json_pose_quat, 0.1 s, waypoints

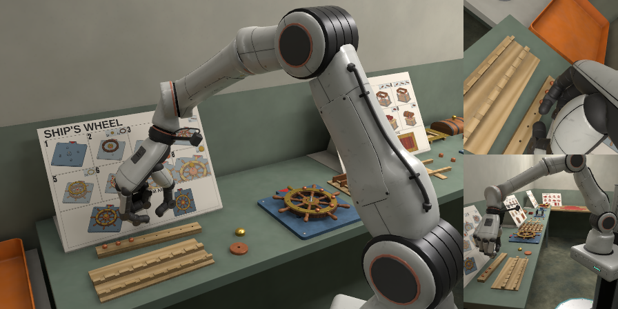R 631 -148 64, -10 -16 -98, 58 79 -19, 4, tips 24 48 155, 25 86 156, 9 62 105, -14 57 94, -30 55 85. Base. Camera 81 583 603, 39 -84 -38, -91 -42 -1
{"arm": {"position": [0.631, -0.148, 0.064], "rotation": [0.020, -0.308, -0.947, 0.094], "gripper": 0.004, "thumb": [0.024, 0.048, 0.155], "index": [0.025, 0.086, 0.156], "middle": [0.009, 0.062, 0.105], "ring": [-0.014, 0.057, 0.094], "little": [-0.030, 0.055, 0.085]}, "base": [0.000, 0.000, 0.000]}

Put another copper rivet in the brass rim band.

{"arm": {"position": [0.671, -0.118, 0.044], "rotation": [-0.003, -0.008, -0.997, 0.073], "index": [0.025, 0.084, 0.156], "ring": [-0.014, 0.058, 0.093], "little": [-0.031, 0.056, 0.084]}}
